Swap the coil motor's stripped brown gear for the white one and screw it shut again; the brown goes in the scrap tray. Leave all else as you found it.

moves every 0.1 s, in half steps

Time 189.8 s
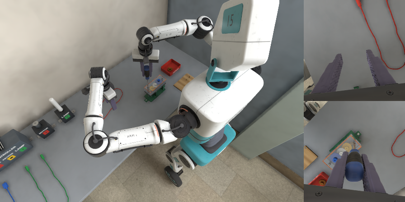C558 R487688406500600502400500498029e556631433 L436707368500600500433500574054e445650293

R500500500500390500500
R500498500500388500500
R500500500500388500500
R500500500500390500500
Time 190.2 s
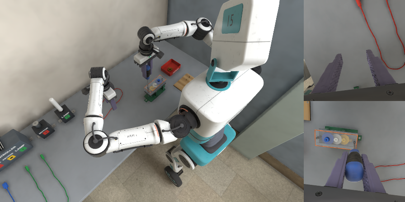C558 R487688406498600501436500423029e556635435 L436707368500600500433500574054e445650293

R500502500500398500500e503508507
R499506498501436502500
R500512500500486500500
R500510500500546500500
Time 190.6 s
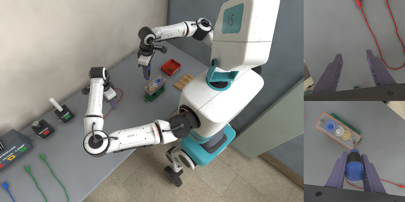C558 R487689406497600500463499407029e556636436 L436707368500600501433500574054e445650293

R500508500499594498500
R500508500501612497500
R501508502501616497500
R501508502500616500500
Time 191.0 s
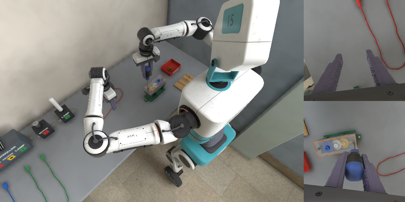C558 R487689406499600502406499465029e556634435 L436707367500600501433500574054e445650293

R501508502502616499500
R501508502501618497500
R501508502499618498500e499484489
R503508501499616498500e502482490
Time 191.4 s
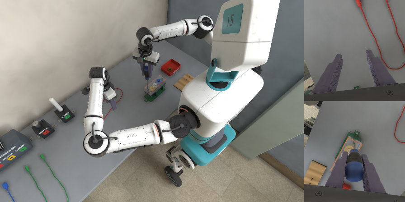C558 R487689406500600501414500550029e556630433 L436707368500600500433500574054e445650293

R502508499501616497500
R501508497501616497500
R501508497499616498500
R502508499499618498500
